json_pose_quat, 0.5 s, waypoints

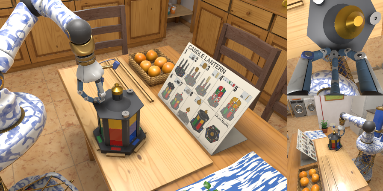R 305 -252 210, 7 -11 -99, -93 -36 -3, 24, tips 0 -22 146, 14 11 145, -18 10 146. Base. Camera -147 -806 763, 63 48 -61, 62 -78 3
{"arm": {"position": [0.305, -0.252, 0.210], "rotation": [0.023, 0.821, -0.567, 0.060], "gripper": 0.024, "thumb": [0.000, -0.022, 0.146], "index": [0.014, 0.011, 0.145], "middle": [-0.018, 0.010, 0.146]}, "base": [0.000, 0.000, 0.000]}

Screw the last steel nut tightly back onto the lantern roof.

{"arm": {"position": [0.305, -0.252, 0.214], "rotation": [0.044, 0.995, -0.077, 0.041], "gripper": 0.027, "thumb": [0.000, -0.021, 0.147], "index": [0.019, 0.011, 0.146], "middle": [-0.019, 0.010, 0.146]}}
